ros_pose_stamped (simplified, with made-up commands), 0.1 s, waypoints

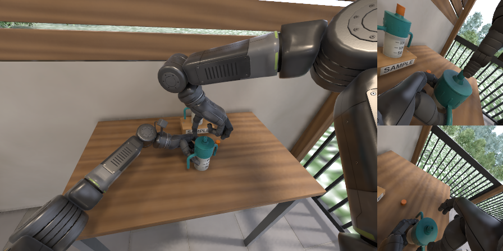R 474 -213 174, 1 0 -100, -33 -94 0, 75, tips 15 2 124, 24 92 125, 6 92 125, -10 40 66, -21 39 60. L 484 -207 55, -71 -55 -45, -62 79 1, 60, tips 15 -9 124, 24 -84 125, 7 -84 125, -10 -41 64, -22 -40 58. Camera 157 -29 487, 74 -26 -62, -30 -95 5
right_pose: {position: {x: 0.4743, y: -0.2135, z: 0.1738}, orientation: {x: -0.986, y: 0.167, z: -0.003, w: 0.001}}
right_gripper: {position: 0.0750}
right_thumb: {thumb_x: 0.0149, thumb_y: 0.0020, thumb_z: 0.1243}
right_index: {index_x: 0.0235, index_y: 0.0921, index_z: 0.1255}
right_middle: {middle_x: 0.0062, middle_y: 0.0919, middle_z: 0.1255}
right_ring: {ring_x: -0.0100, ring_y: 0.0402, ring_z: 0.0659}
right_little: {little_x: -0.0212, little_y: 0.0388, little_z: 0.0596}
left_pose: {position: {x: 0.4843, y: -0.2067, z: 0.0552}, orientation: {x: 0.279, y: -0.804, z: 0.167, w: 0.498}}
left_gripper: {position: 0.0597}
left_thumb: {thumb_x: 0.0149, thumb_y: -0.0095, thumb_z: 0.1244}
left_index: {index_x: 0.0238, index_y: -0.0839, index_z: 0.1255}
left_middle: {middle_x: 0.0066, middle_y: -0.0844, middle_z: 0.1252}
left_ring: {ring_x: -0.0098, ring_y: -0.0410, ring_z: 0.0637}
left_little: {little_x: -0.0220, little_y: -0.0396, little_z: 0.0578}

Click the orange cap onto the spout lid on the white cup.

right_pose: {position: {x: 0.4742, y: -0.2136, z: 0.1736}, orientation: {x: -0.986, y: 0.169, z: -0.002, w: -0.001}}
right_gripper: {position: 0.0748}
right_thumb: {thumb_x: 0.0149, thumb_y: 0.0025, thumb_z: 0.1244}
right_index: {index_x: 0.0235, index_y: 0.0928, index_z: 0.1254}
right_middle: {middle_x: 0.0061, middle_y: 0.0922, middle_z: 0.1255}
right_ring: {ring_x: -0.0100, ring_y: 0.0402, ring_z: 0.0658}
right_little: {little_x: -0.0209, little_y: 0.0388, little_z: 0.0596}
left_pose: {position: {x: 0.5191, y: -0.1828, z: 0.0636}, orientation: {x: 0.282, y: -0.803, z: 0.169, w: 0.497}}
left_gripper: {position: 0.0592}
left_thumb: {thumb_x: 0.0159, thumb_y: -0.0081, thumb_z: 0.1244}
left_index: {index_x: 0.0238, index_y: -0.0843, index_z: 0.1254}
left_middle: {middle_x: 0.0062, middle_y: -0.0847, middle_z: 0.1252}
left_ring: {ring_x: -0.0098, ring_y: -0.0405, ring_z: 0.0655}
left_little: {little_x: -0.0209, little_y: -0.0395, little_z: 0.0591}
